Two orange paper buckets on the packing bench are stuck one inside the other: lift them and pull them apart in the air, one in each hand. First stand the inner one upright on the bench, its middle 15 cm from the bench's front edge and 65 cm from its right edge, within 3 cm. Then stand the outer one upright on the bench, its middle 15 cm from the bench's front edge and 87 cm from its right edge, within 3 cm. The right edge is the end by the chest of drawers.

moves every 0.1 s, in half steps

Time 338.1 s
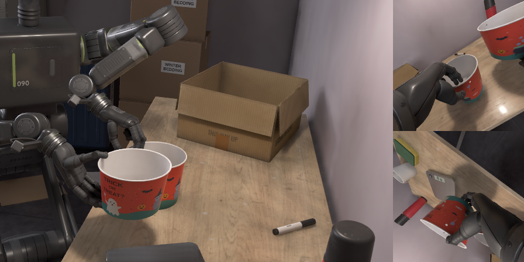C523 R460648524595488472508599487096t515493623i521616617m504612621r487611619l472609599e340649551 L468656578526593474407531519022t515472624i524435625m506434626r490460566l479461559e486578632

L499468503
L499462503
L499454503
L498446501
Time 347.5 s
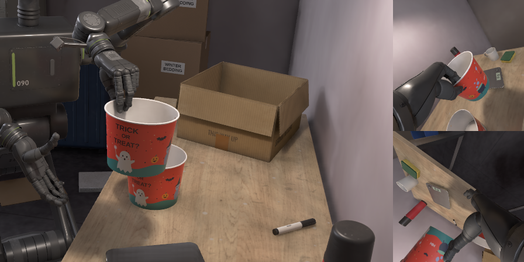C523 R435648528595488472508599487096t515464606i521630607m504631608r488631604l469625583e314647552 L466609544526594475435535568000t515458623i523448625m506449624r490457556l478458551e479560640

R501498502 L505494573500466500500
L508498577500464500500
L509498578500462500500
L509498578502462499500
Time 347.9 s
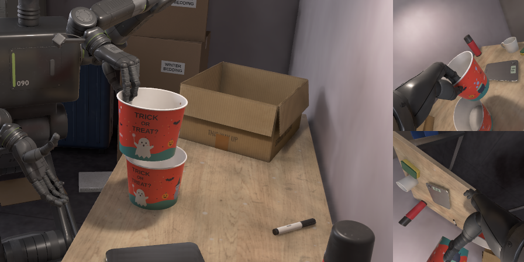C523 R435648528595488472508599487096t515464606i521630607m504631608r488631604l469625583e314648552 L467609559531594482421535550000t515458623i523448625m506449624r490457556l478458551e477556644

L508500577502462499500
L508500577500464500500e488482515
L508500577500464500500i496519491m499515490
L508498577500462500500e488482518
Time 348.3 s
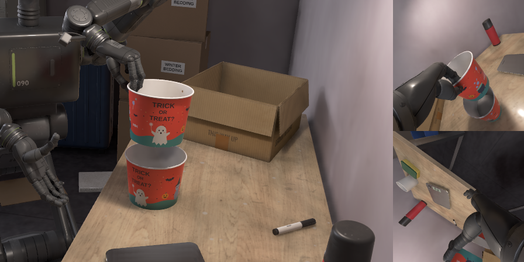C523 R435648528595488472508599487096t515464606i521630607m504631608r488631604l469625583e315648552 L469609574534593490411536528000t515458623i523448625m506449624r490457556l478458551e476552648

L508498577503462501500e477472523
L508498577503464501500e476470525
L508498577500464500500
L508498577500462500500
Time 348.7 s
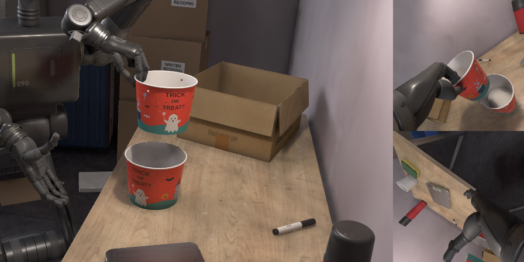C523 R435648528595488472508599487096t515464606i521630607m504631608r488631604l469625583e315648552 L470609590535594500407535504000t514458623i523449625m505449624r490457556l478458551e472547653

L509498575500462500500
L509498575503464501500
L506500575502464499500
L508500577500464500500e497488528
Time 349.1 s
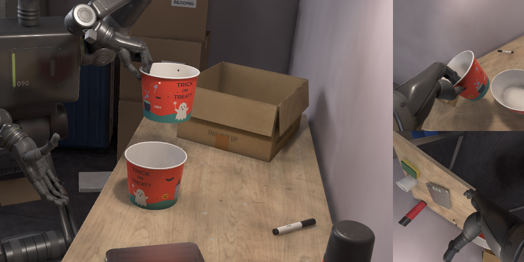C523 R435648528595488472508599487096t515464606i521630607m504631608r488631604l469625583e315648552 L472609604534594508408535483000t514458623i523449625m505449624r490457556l478458551e473546657

L507510572500464500500e493488526
L508530562500466500500e499496510
L507556543501474502500e507510486
L504574521501482502500
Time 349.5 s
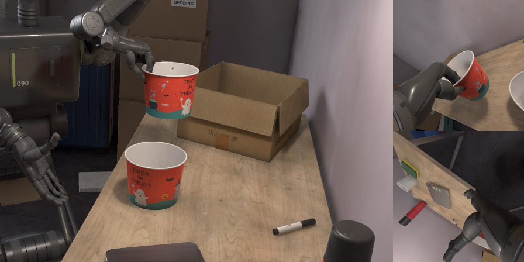C523 R435648528595488472508599486096t515464606i521630607m504631608r488631604l469625583e315648552 L473615618531594516415535460000t514458623i523449625m505449624r490457556l478458551e473545660

L503584505500490500500
L502586499502492499500
L501584497500494500500
L501582497500494500500e506536443
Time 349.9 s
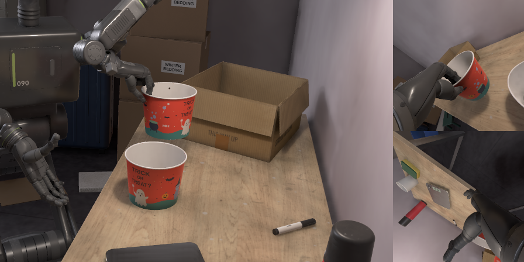C523 R435648528595488472508599487096t515464606i521630607m504631608r488631604l469625583e315648552 L474633618530593519418536455000t514458623i523449625m505449624r490457556l478458551e476552648

L502580499500494500500e503536447
L502574499500496500500e503538450
L502560499498496501500e505534461
L500542500
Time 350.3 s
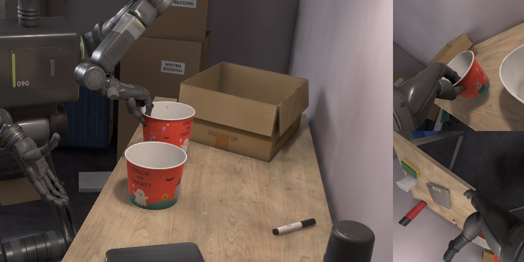C523 R435648528595488472508599487096t515464606i521630607m504631608r488631604l469625583e315648552 L474648618530593520420536452000t514458623i523449625m505449624r490457556l478458551e476560638

L501524502
hold
hold
hold
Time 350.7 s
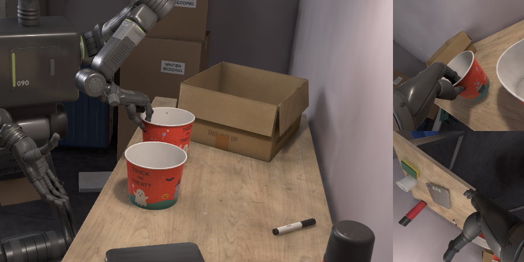C523 R435648528595488472508599487096t515464606i521630607m504631608r488631604l469625583e315648552 L475651618529594520420535451000t514458623i523449625m505449624r490457556l478458551e477562636

L498498501
L498500501
L501510502503500501500
L501522502507498503500t505471485m499516490
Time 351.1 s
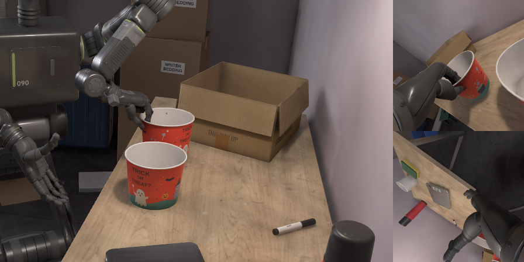C523 R435648528595488472508599487096t515464606i521630607m504631608r488631604l469625583e315648552 L474652617529594520420535451000t514458623i523449625m505449624r490457556l478458551e477562635

L501528502
L501528502504500502500
L499522503
L499516503
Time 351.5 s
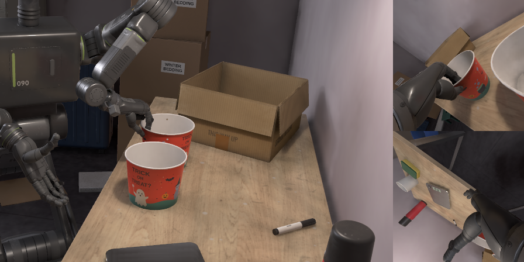C523 R435648528595488472508599487096t515464606i521630607m504631608r488631604l469625583e315648552 L475658617527593523420536452000t515458623i524449625m507449624r490457556l478458551e477566632

L499508503
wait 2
Lt502485494i498509496m499509495
Lt500501500i500501500m500501500
Li500499500m500499500
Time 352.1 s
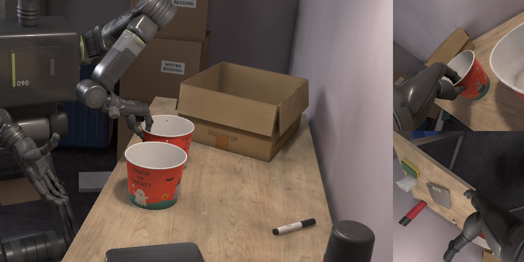C523 R435648528595488472508599487096t515464606i521630607m504631608r488631604l469625583e315648552 L475659618528593523420536452000t515459624i524448626m508448624r490457556l478458551e477567631

Lt500501500i500498500m500498500
Lt500501500i500498500m500498500
Lt500502500i500497500m500498500
Lt500510500i500488500m500491500r500501504l500501503
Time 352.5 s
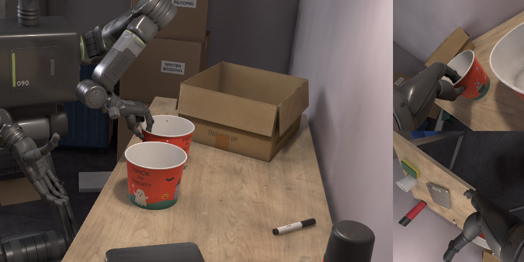C523 R435648528595488472508599487096t515464606i521630607m504631608r488631604l469625583e315648552 L475659618527593523420536452001t515461624i524445626m508446625r490457556l478458551e478567631

Lt500514500i499487499m499487500
Lt500511501r500502507l501502506
Li500495500
Lr500500504l500500503
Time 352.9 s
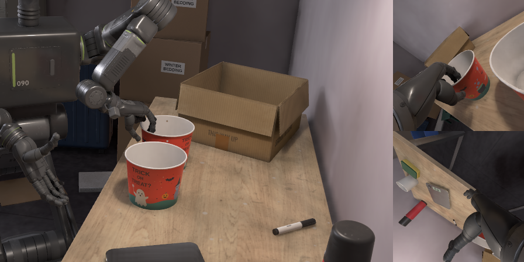C523 R435648528595488472508599487096t515464606i521630607m504631608r488631604l469625583e315648552 L475659618527593523420536452026t515474624i523433625m507433625r490459562l479461556e478567631

Lr500500502l500500502
Lr500500502l500500502
hold
Lr500500502
Lr500501501
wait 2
L499490503
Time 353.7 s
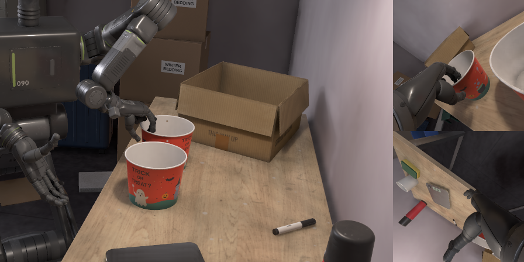C523 R435648528595488472508599487096t515464606i521630607m504631608r488631604l469625583e315648552 L475659618527593523420536452026t515474625i524432626m507433625r490460566l478461559e478567631

L499476503
L499462503
L499452503
L498448501t500505500i500495500m500495501
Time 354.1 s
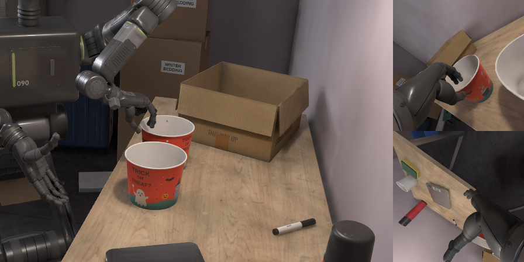C523 R435648528595488472508599487096t515464606i521630607m504631608r488631604l469625583e315648552 L475651618527593523420535452027t515474625i524432626m507433625r490460566l478461559e477563635

L498448501t500511500i500490500m500489501e493468529
L496442498t500511500i500489500m500488501e489464531
L489430495m500492500e486462533
L484414494e484460537
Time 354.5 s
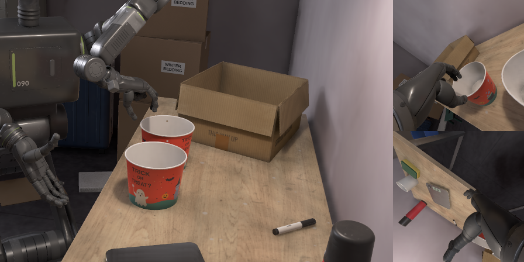C523 R435648528595488472508599487096t515464606i521630607m504631608r488631604l469625583e315648552 L473638617527593523420535452049t515485625i524421626m507421626r490460566l478461559e475556642

L480400492e477456542
L479396490e476458540
L482404491e474464534
L486424493e470468527
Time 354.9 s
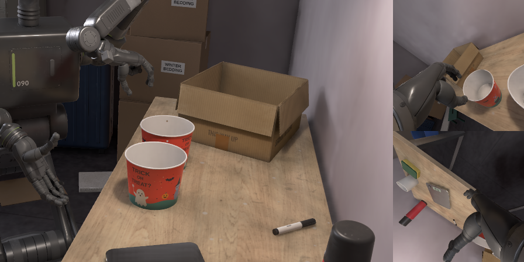C523 R435648528595488472508599487096t515464606i521630607m504631608r488631604l469625583e315648552 L469618614527593523420535452050t515486625i524421626m507420626r490460566l478461559e471548650

L489446495e468472521
L494468499e477480513
L498486501
L499496503
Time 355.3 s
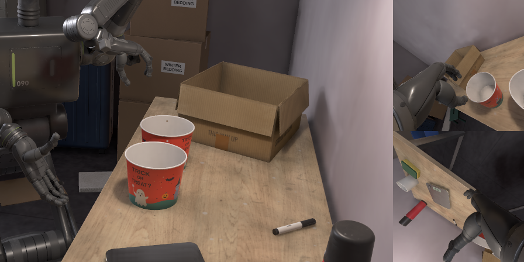C523 R435648528595488472508599487096t515464606i521630607m504631608r488631604l469625583e315648552 L468613614527593523420535452050t515486625i524421626m507420626r490460566l478461559e466544653

hold
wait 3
L502498503
hold
hold
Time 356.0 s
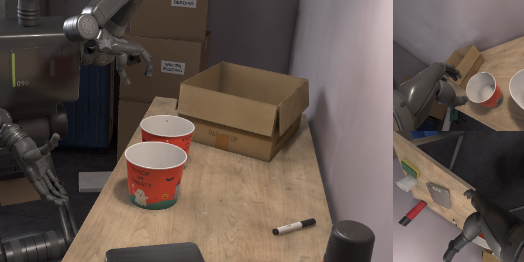C523 R435648528595488472508599487096t515464606i521630607m504631608r488631604l469625583e315648552 L468613614527593523420536452050t515486625i524421626m507420626r490460566l478461559e466544653

hold
hold
hold
hold
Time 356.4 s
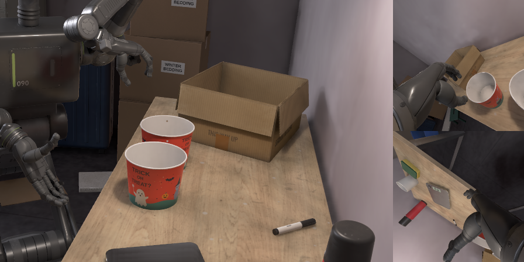C523 R435648528595488472508599487096t515464606i521630607m504631608r488631604l469625583e315648552 L468613614527593523420536452050t515486625i524421626m507420626r490460566l478461559e466544653

hold
hold
hold
hold
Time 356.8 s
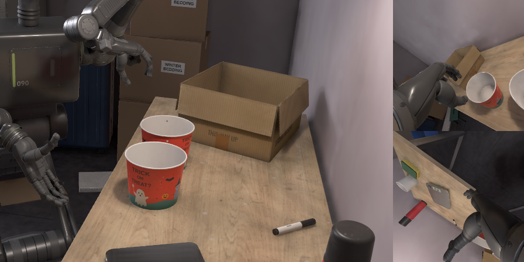C523 R435648528595488472508599487096t515464606i521630607m504631608r488631604l469625583e315648552 L468613614527593523420536452050t515486625i524421626m507420626r490460566l478461559e466544653

done
